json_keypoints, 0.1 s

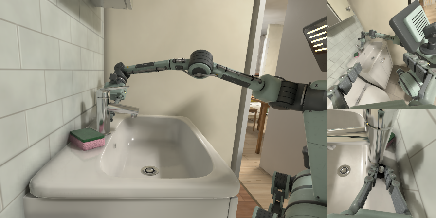R 562 -695 872, 59 34 -73, 50 -87 0, 18. L 355 66 1213, -20 -90 -40, -96 26 -12, 116. Camera 928 -106 1061, -75 -63 -20, -65 76 6
{"right": {"points": [491.5, -736.4, 960.0, 552.3, -678.8, 871.9, 571.5, -712.1, 871.8]}, "left": {"points": [378.5, 173.4, 1260.6, 289.7, 83.6, 1205.1, 420.0, 47.9, 1221.0]}}

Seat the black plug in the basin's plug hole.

{"right": {"points": [489.2, -737.7, 964.9, 554.7, -688.1, 876.9, 564.8, -705.7, 876.8]}, "left": {"points": [378.5, 173.4, 1260.6, 289.7, 83.7, 1205.1, 420.0, 48.0, 1221.0]}}
